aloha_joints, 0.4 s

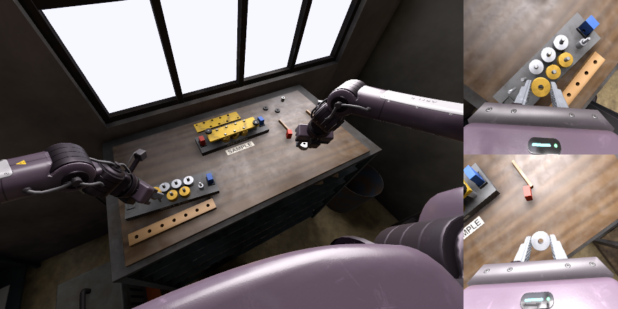R joints 100 79 -115 103 -61 -17 -43, 486 -446 114, 31 -15 -94, -43 -90 0, 37. L joints 104 45 -126 113 -43 -6 -76, 473 128 98, 22 -26 -94, -76 -65 0, 38. Torso joints 835. Base. Camera 126 -24 659, 58 -20 -79, -32 -95 0
[1.808, 0.791, -2.191, 1.979, -0.750, -0.112, -1.328, 0.34, 1.745, 1.384, -2.010, 1.803, -1.066, -0.294, -0.752, 0.34, 0.835, 0.000, 0.000, 0.000]

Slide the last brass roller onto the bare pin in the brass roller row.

[1.810, 0.800, -2.195, 1.987, -0.748, -0.112, -1.339, 0.25, 1.743, 1.383, -2.008, 1.811, -1.067, -0.296, -0.755, 0.00, 0.835, 0.000, 0.000, 0.000]
